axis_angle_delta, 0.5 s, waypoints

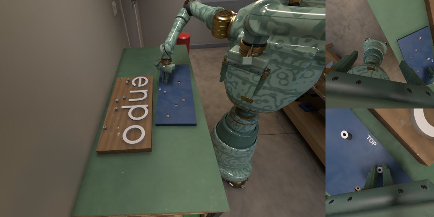R 201 -506 39, 22 4 -98, 17 -99 -1, 14. L 348 -16 333, 0 0 -100, 0 -100 0, 110. Base. Camera 842 97 698, -48 -49 -73, -66 75 -6

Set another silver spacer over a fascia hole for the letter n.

right position: 0.0 0.0 -0.1; gripper: 3.2
left position: 0.0 -0.1 0.0
base: 0.0 0.0 0.0
